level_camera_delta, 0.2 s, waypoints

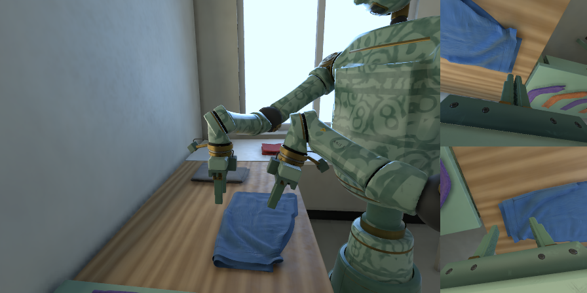R -13 316 647, -4 100 0, 16 1 99, 60. L 121 312 578, -34 94 5, -15 -1 -99, 3. Base. Camera 1298, -1 26 97, 100 5 0

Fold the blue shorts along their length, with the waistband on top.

R500542500500501500500 L500542500501500501503 B500500500
